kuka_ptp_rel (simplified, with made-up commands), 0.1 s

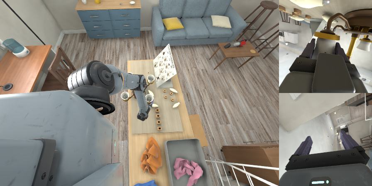R joints -20 139 -18 126 57 -50 26, 579 -395 1640, 98 -5 18, 18 24 -95, 94. L joints 30 32 -113 62 -24 -92 5, 294 454 939, 43 84 -33, -89 46 2, 67. Torso joints 768. Base. Head 85 63. Camera 165 62 1881, 4 44 -89, 100 -9 0

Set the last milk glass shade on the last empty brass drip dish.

L: PTP_REL {A1 -0.15, A2 -0.41, A3 -0.14, A4 -0.74, A5 0.17, A6 0.35, A7 0.00}
L: GRIP(62.1)
